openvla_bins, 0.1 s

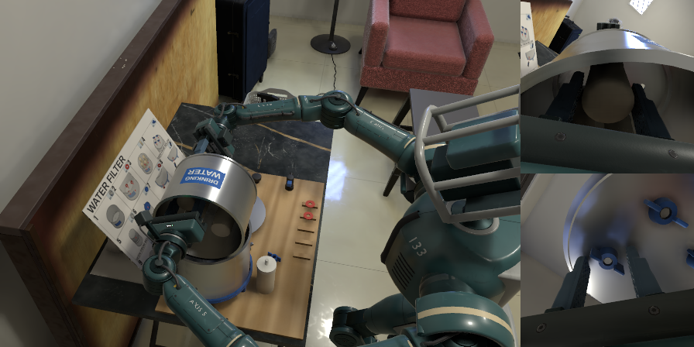R -135 -17 1117, -20 65 -73, 51 71 49, 42. L -156 50 1043, 18 -69 70, 91 -15 -38, 52. Base. Camera 1836, 3 -73 -69

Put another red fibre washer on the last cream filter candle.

131 122 137 130 125 131 98 126 134 121 128 128 128 121 128 128 128
